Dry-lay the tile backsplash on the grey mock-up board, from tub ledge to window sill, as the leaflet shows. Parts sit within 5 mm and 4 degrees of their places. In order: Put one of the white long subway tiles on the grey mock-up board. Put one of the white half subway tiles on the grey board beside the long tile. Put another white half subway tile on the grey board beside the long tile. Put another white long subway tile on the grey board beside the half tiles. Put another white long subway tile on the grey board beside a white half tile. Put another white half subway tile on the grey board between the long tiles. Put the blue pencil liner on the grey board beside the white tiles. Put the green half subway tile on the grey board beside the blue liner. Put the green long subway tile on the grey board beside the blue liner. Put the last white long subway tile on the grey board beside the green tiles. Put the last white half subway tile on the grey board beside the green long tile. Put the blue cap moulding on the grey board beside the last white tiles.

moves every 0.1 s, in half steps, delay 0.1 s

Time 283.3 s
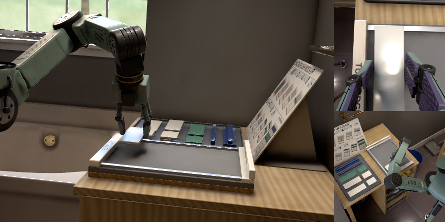C511 R481566540509591541599496488051e431507593

R500530500
R500524500
R499516502
R500510503
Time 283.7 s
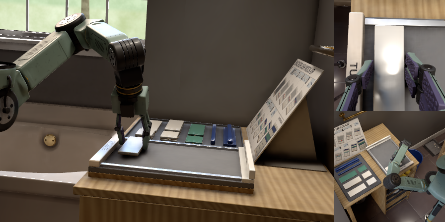C511 R481572540509591541599496488051e432508594

hold
hold
R502502501500500500510
hold
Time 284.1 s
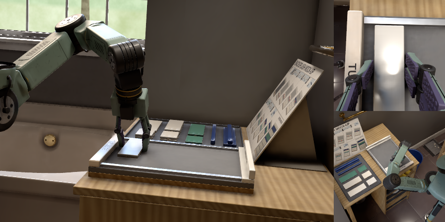C511 R481572541509591541599496488051e431509594

hold
hold
R500500500500500503500
R500496503502500510500
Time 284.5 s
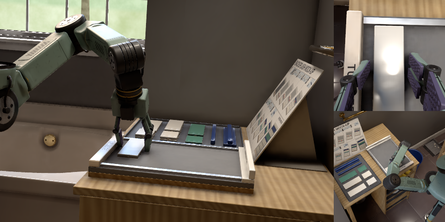C511 R482573541509591541599496488061e432509594

R503492505503500518500
R505488507503500524500
R502490507501500523500
R491494508501500514500
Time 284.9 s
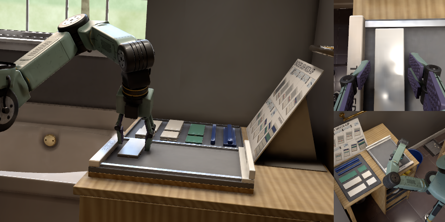C511 R482571542497591542599509488061e435508592

R481498510
R476500509e487504512
R478500507
R483500504
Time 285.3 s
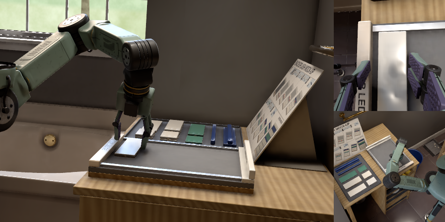C511 R478570544493590542598513488061e433509594

R487500502
hold
hold
hold
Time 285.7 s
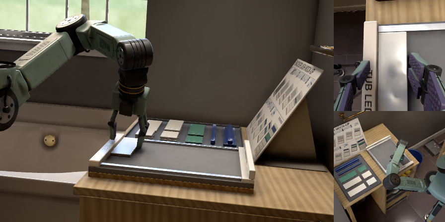C511 R477570544494591542599512488062e432509594

R503490503
R511480509
R515468534500500497500
R515464561500500494500
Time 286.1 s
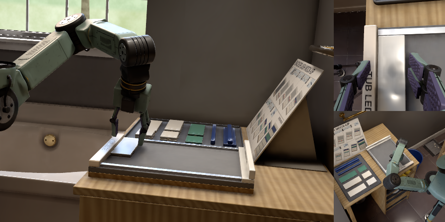C511 R479567547494591542599512488061e430508595

R513470588499500489500
R512486601496500486500e421530548
R514500608498500485500e420542549
R516508612498500485500
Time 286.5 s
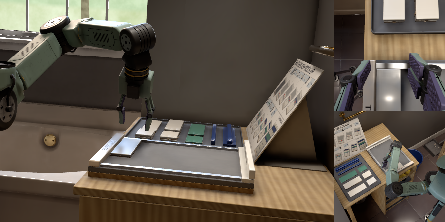C511 R481563567502592540599503488061e414513604

R516514612498500487500
R517520608498500490500
R516524600
R515522583
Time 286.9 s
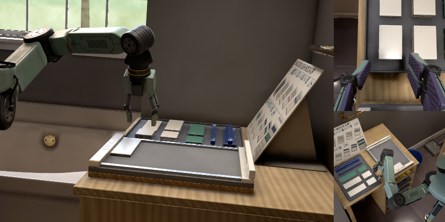C511 R485567589508592538599496488061e402521610

R512518559
R508514536
R504508517
hold
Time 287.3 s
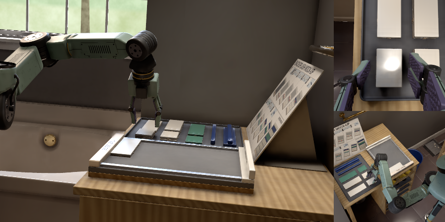C511 R487570598508592538599496488061e399524611

hold
hold
R501510498
R501522498
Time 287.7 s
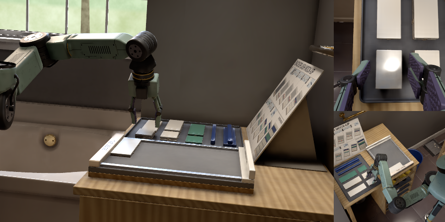C511 R487570598509592539599496488061e399524611

R500528497500502500500
R498526499
R500520500
R502512501
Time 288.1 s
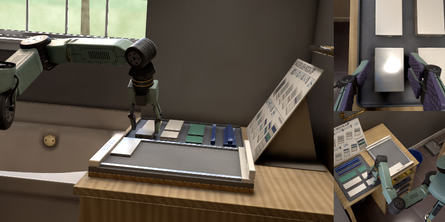C511 R487575598509592539599496487061e399526612

R500506500
hold
hold
hold
R500500500500500500482
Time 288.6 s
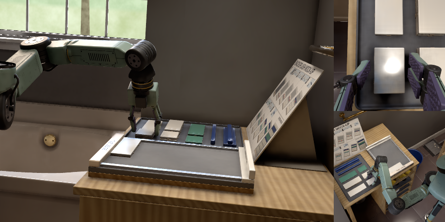C511 R487576598509592538599496487061e399527612

hold
hold
hold
hold
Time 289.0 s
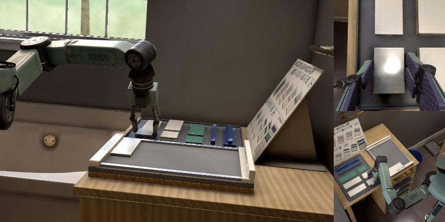C511 R487576598509592539599496487052e399527612

hold
hold
R500500500500500500490
R500494497
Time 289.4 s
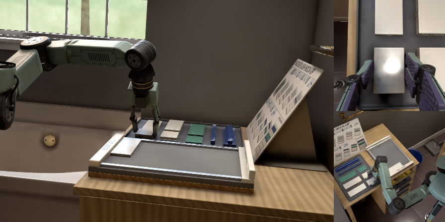C511 R487576598509592539599496487051e399527612

R500482494
R499468480
R496458459497500500500
R493456432e525478490
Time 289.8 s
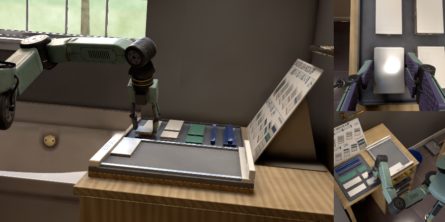C511 R486572595509592538599495487051e400524611

R492460413496500502500
R491470399496500502500
R492478394493500502500
R490484393
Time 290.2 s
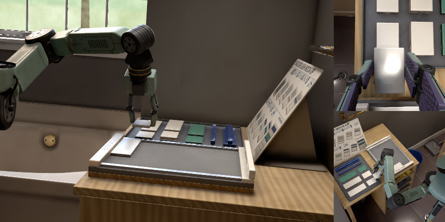C511 R484564577509593536599495487051e408518608

R490488390494498500500
R490494390494498500500
R490496390493500502500e562478469
R490498390493500502500e566480465
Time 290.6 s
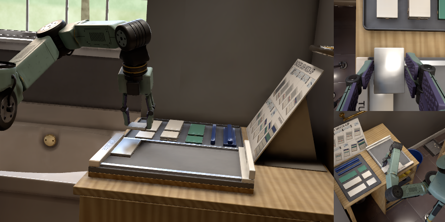C511 R482562554508594533599495488051e420512601

R490502390493500502500
R489504389494500500500
R489506389494500500500
R490510396494500500500e572494451
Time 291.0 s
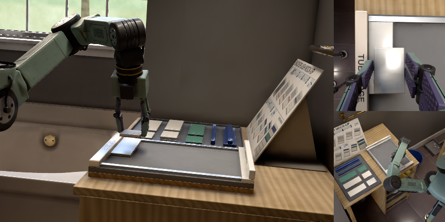C511 R480562532508595530599496488051e433506591

R493512408494500500500e580520458
R494516428e563520465
R496516454497500500500
R497510476
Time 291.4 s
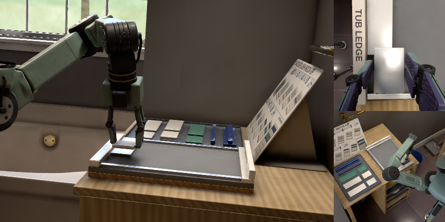C511 R478565515508596527599496488051e446508583

R499504492
hold
R500500500
hold
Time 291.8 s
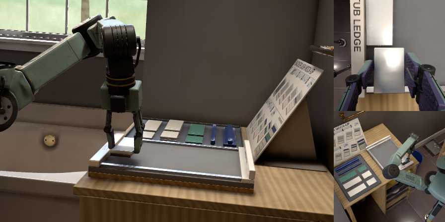C511 R478566513508596527599495488051e446508583

R500506500
R503516500
R502524501
R502522504
R502518504506500500500
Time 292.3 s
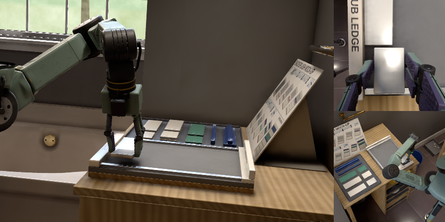C511 R478569513507596527599496488051e447509583

R500514500514500499500
R500510497518500497500
R500506497517500496500
R500504497510500498500
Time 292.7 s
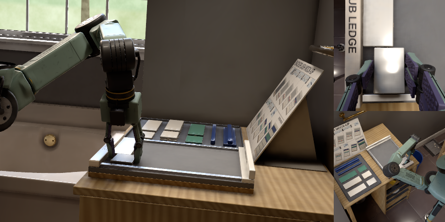C511 R478572513508593536599496488051e450506577

hold
hold
R500500500500500500510
hold
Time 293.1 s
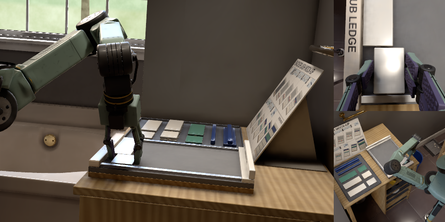C511 R478572513509592538599495488051e450505576

hold
hold
R502500501500500503500
R502496504501500511500
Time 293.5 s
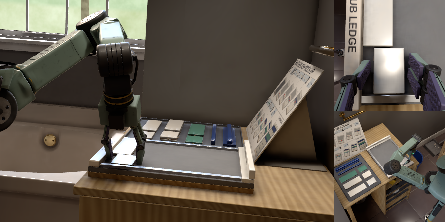C511 R478572513509592538599495488061e450505576

R503492505501500520500
R505490507503500524500
R503492505504500522500
R490496505502500515500
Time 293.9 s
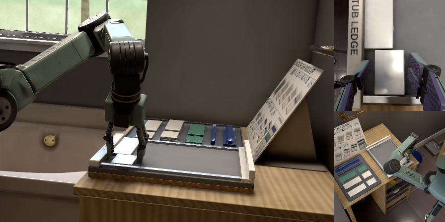C511 R479571514496592540599509488061e453507574

R480498504e499504507
R475498504e494502510
R476500503
R483500501
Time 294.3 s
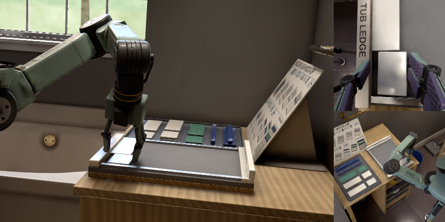C511 R475570515493591540598513488061e452507576

R489500501
R494500500
hold
hold
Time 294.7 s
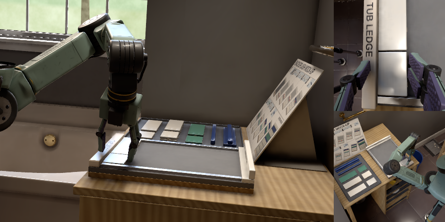C511 R473570515493591540598513488062e452507576

R505492504
R511484512
R515474532
R515470556500500497500
R514472581500500494500
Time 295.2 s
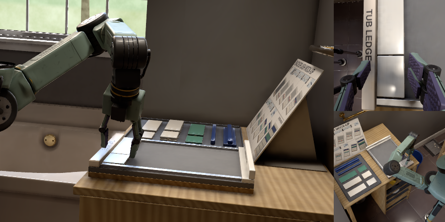C511 R476567519493591540598513488061e447506581

R512482596499500492500e435516568
R511490603501500490500e429526571
R513496607501500490500e426530568
R513502607501500490500e425532562
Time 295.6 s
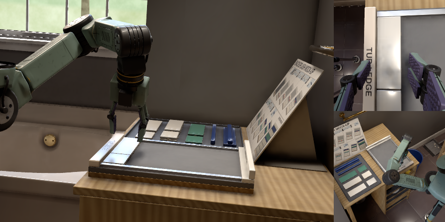C511 R478563539498592539599507488061e432511595

R512506604501500490500e426534554
R514510605501500490500
R515512604501500490500e417516536
R514514603499500492500e417502525
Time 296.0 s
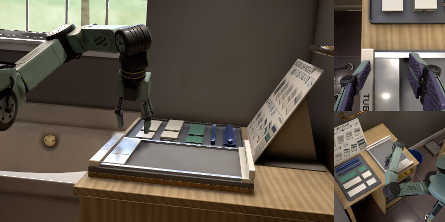C511 R481565561505592539599500488061e416517605

R514514603501500493500e424508523
R517518605
R516520602500500497500
R514520590
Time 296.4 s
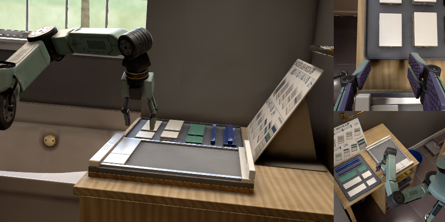C511 R484568582508592538599496488061e403521610

R512518577
R511514555
R508510534
R502506515
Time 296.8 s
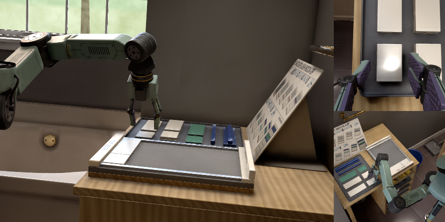C511 R486571597508592538599496488061e399524611

hold
hold
hold
R501510498
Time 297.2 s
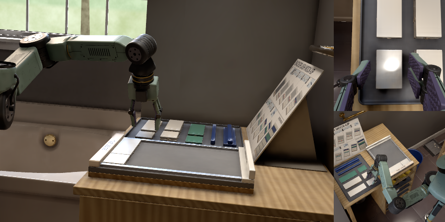C511 R486572598509592538599496488061e399525611

R501520498
R501526498
R500526500
R500520500
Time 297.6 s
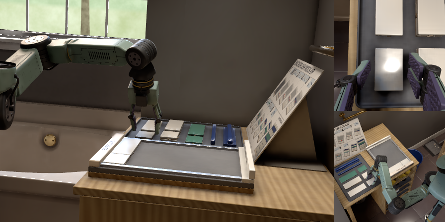C511 R487576598509592538599496488061e399526612

R500514500
hold
hold
hold
